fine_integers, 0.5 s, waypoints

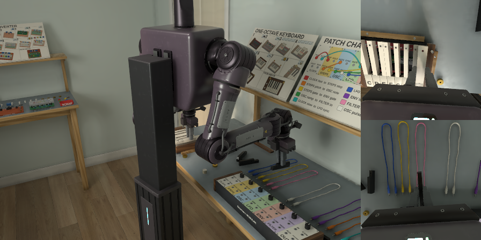R 357 -240 116, 13 -1 -99, -17 -99 -1, 10. L 321 298 69, 0 0 -100, -25 -97 0, 21. Base. Camera -737 -918 804, 59 72 -37, 76 -65 -4
35706,-23964,11562,-31200,2714,-2016,988,32122,29815,6913,-31138,3966,25,2132,0,0,0

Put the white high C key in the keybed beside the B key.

35668,-23960,11579,-31231,2714,-1801,24,32122,29815,6513,-31139,4003,-134,25,-10,-76,-4
